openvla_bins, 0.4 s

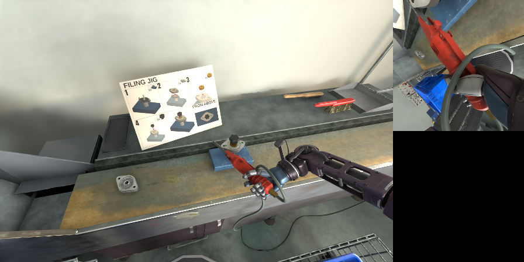R 156 167 466, -85 19 -49, -27 65 71, 0, tips 46 51 79, 22 43 97, 6 23 74, -6 22 76, -16 27 74. Base. Head 22 45. Camera 573, 0 -71 -71

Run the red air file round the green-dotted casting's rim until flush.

136 130 134 135 125 129 0 128 128 128 128 128 128 128 128 128 128 128 128 128 128 128 128 128 128 128 128
